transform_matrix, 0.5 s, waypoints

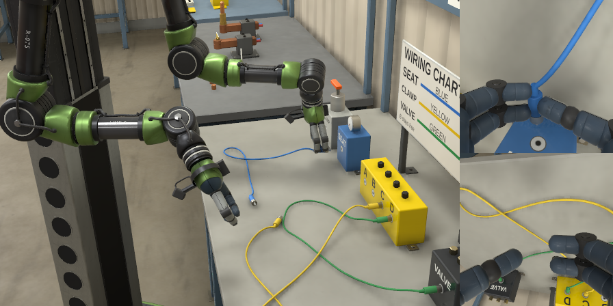R 438 -217 132, 47 1 -88, -45 86 -23, 24, tips 0 -21 130, 12 19 130, -12 20 130. L 494 307 54, 23 -23 -95, -40 87 -30, 5, tips 0 10 126, 12 -12 130, -12 -12 131. Base. Camera 872 -1230 849, -35 82 -45, 93 37 -5
right matrix: -0.758 -0.447 0.475 0.438 -0.505 0.863 0.007 -0.217 -0.413 -0.234 -0.880 0.132; gripper: 0.024; thumb: 0.000 -0.021 0.130; index: 0.012 0.019 0.130; middle: -0.012 0.020 0.130
left matrix: -0.888 -0.400 0.229 0.494 -0.448 0.865 -0.226 0.307 -0.108 -0.303 -0.947 0.054; gripper: 0.005; thumb: 0.000 0.010 0.126; index: 0.012 -0.012 0.130; middle: -0.012 -0.012 0.131
base: 0.000 0.000 0.000

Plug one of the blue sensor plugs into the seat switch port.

right matrix: -0.758 -0.446 0.476 0.437 -0.505 0.863 0.007 -0.217 -0.414 -0.235 -0.879 0.132; index: 0.012 0.020 0.130; middle: -0.012 0.019 0.130
left matrix: -0.863 -0.475 0.171 0.504 -0.505 0.812 -0.292 0.313 0.000 -0.338 -0.941 0.050; gripper: 0.000; thumb: 0.000 -0.001 0.119; index: 0.012 0.000 0.123; middle: -0.012 0.001 0.123
